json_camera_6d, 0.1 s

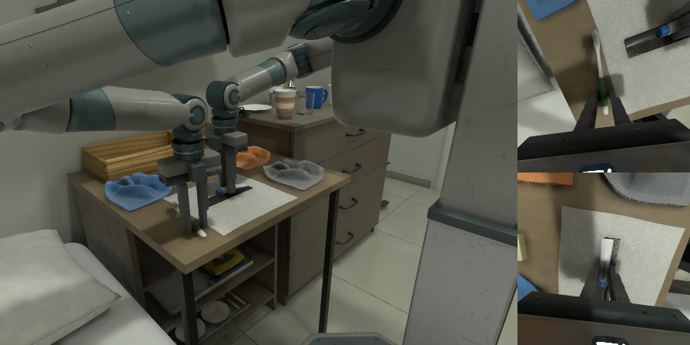R -88 42 927, 1 93 37, 72 25 -65, 21. L -146 119 751, 1 93 37, 81 -22 54, 29. Base. Camera 1160, -1 -93 -37
{"right": {"position": [-0.088, 0.042, 0.927], "rotation": [0.695, -0.270, 0.667, 0.719, 0.251, -0.648], "gripper": 0.021}, "left": {"position": [-0.146, 0.119, 0.751], "rotation": [-0.582, -0.298, 0.757, 0.813, -0.221, 0.538], "gripper": 0.029}, "base": [0.000, 0.000, 0.000]}

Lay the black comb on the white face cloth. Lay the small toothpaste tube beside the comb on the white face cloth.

{"right": {"position": [-0.088, 0.042, 0.927], "rotation": [0.694, -0.270, 0.667, 0.719, 0.251, -0.648], "gripper": 0.032}, "left": {"position": [-0.147, 0.119, 0.751], "rotation": [-0.582, -0.299, 0.757, 0.813, -0.221, 0.538], "gripper": 0.026}, "base": [0.000, 0.000, 0.000]}
